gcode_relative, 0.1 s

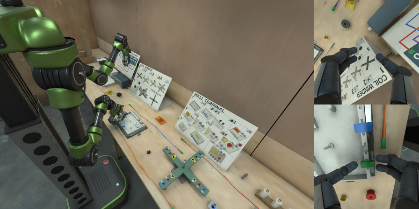R 315 -7 21, 2 0 -100, -100 1 -2, 37, tips 0 -28 130, 12 26 130, -12 27 130. L 617 372 282, 1 0 -100, 76 65 1, 43, tips 0 30 146, 12 -30 147, -12 -30 147. Base. Camera 64 -772 780, 49 62 -61, 79 -61 2

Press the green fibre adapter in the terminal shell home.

T1 G91 G1 X0.0 Y0.1 Z4.5 A0.0 B0.0 C0.0 S37.4
T2 G91 G1 X0.0 Y0.0 Z0.0 A0.0 B0.0 C0.0 S43.8
